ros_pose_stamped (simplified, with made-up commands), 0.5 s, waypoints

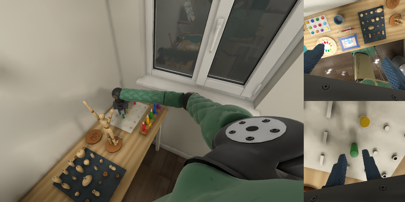R 822 -269 854, 0 0 -100, -53 -85 0, 30. L 562 310 1551, 0 0 -100, 0 -100 0, 110. Base. Head -37 43. Camera 130 -48 1652, 58 -43 -69, -60 -80 1
right_pose: {position: {x: 0.8225, y: -0.2693, z: 0.8535}, orientation: {x: 0.962, y: -0.274, z: 0.000, w: 0.000}}
right_gripper: {position: 0.0304}
left_pose: {position: {x: 0.5622, y: 0.3103, z: 1.5507}, orientation: {x: 1.000, y: 0.000, z: -0.001, w: 0.000}}
left_gripper: {position: 0.1100}
base: {forward: 0.0000, left: 0.0000, turn_left: 0.000}
head: {pan: -0.640, tilt: 0.759}

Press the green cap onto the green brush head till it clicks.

right_pose: {position: {x: 0.8226, y: -0.2712, z: 0.8152}, orientation: {x: 0.962, y: -0.274, z: 0.000, w: 0.000}}
left_pose: {position: {x: 0.5628, y: 0.3103, z: 1.5505}, orientation: {x: 1.000, y: 0.000, z: -0.002, w: 0.000}}
